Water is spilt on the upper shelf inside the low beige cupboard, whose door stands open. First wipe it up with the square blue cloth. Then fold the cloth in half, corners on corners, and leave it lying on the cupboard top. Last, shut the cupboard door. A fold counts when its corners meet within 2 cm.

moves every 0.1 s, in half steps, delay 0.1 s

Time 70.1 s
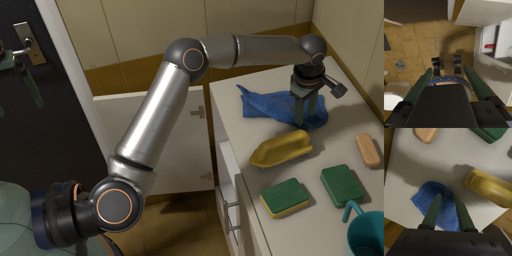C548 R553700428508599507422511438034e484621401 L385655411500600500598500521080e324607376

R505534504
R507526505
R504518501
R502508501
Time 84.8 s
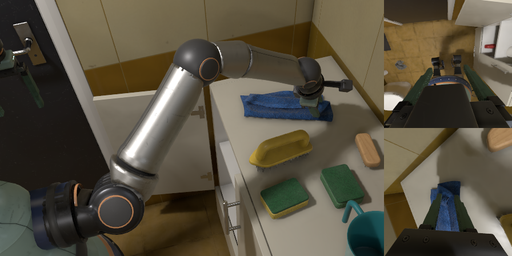C548 R565703441531588537472545415032e490616392 L385655411500600500598500521080e324607376

R500504504500500500488
R502504505
R502502505500500500491
R502502505
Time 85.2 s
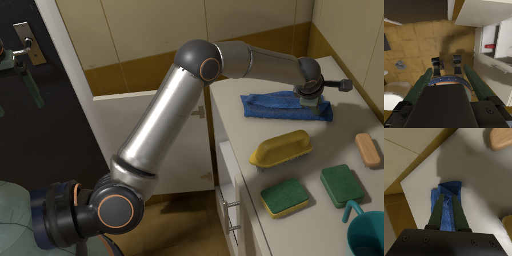C548 R565704442531588537472545415015e491617393 L385655411500600500598500521080e324607376

R502504505500500500495
R502504505
R500504504500500500495
R500504504
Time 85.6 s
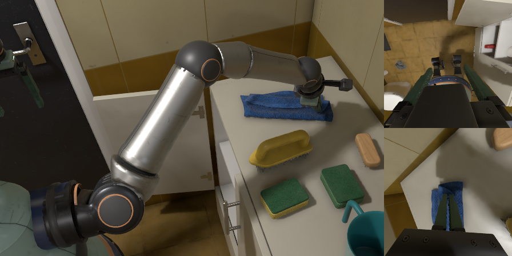C548 R566704443531588537472545415003e491618393 L385655411500600500598500521080e324607376

R503504503
hold
hold
hold
R500492504
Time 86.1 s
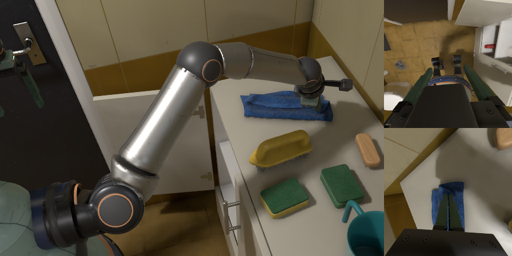C548 R566705444531588537472545415002e491619394 L385655411500600500598500521080e324607376

R501484509497500501500
R502476516
R503474525495502502500
R505478532494504504500
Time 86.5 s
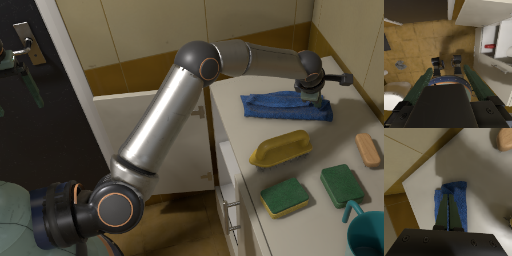C548 R566702446530588536472544415002e490620395 L385655411500600500598500521080e324607376

R507486542492504503500
R508500544492502503500
R507510542494502504500
R506514533494502504500
